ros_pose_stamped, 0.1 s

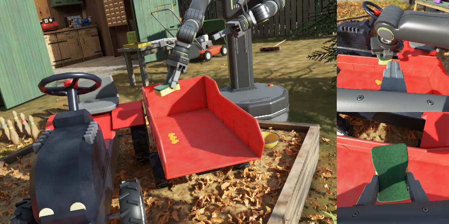R 705 -518 413, 15 -45 -88, -93 -36 3, 45. L 646 -299 568, 13 -94 -30, -99 -14 0, 0. Camera 1892 -541 687, -95 0 -32, 5 99 -15
right_pose: {position: {x: 0.7053, y: -0.5181, z: 0.4128}, orientation: {x: 0.802, y: -0.545, z: 0.195, w: 0.149}}
right_gripper: {position: 0.0453}
left_pose: {position: {x: 0.6463, y: -0.2987, z: 0.5677}, orientation: {x: 0.609, y: -0.529, z: 0.445, w: 0.389}}
left_gripper: {position: 0.0000}

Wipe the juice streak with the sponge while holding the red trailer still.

right_pose: {position: {x: 0.7329, y: -0.5216, z: 0.4392}, orientation: {x: 0.834, y: -0.487, z: 0.222, w: 0.138}}
right_gripper: {position: 0.0440}
left_pose: {position: {x: 0.6461, y: -0.2986, z: 0.5678}, orientation: {x: 0.609, y: -0.529, z: 0.445, w: 0.389}}
